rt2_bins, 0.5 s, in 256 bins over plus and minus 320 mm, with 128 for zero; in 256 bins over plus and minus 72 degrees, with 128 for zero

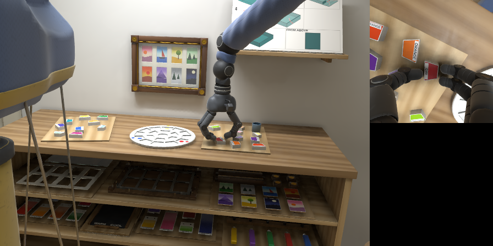R 600 -545 824, 1 0 -100, -36 93 0, 35, tips 0 -30 159, 15 28 160, -15 28 160. Base. Camera -689 -570 1263, 95 12 -29, 13 -99 3

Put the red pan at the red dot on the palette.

0 128 128 127 128 128 128 221 128 129 128 128 125 128 128 125 128 128 128 128
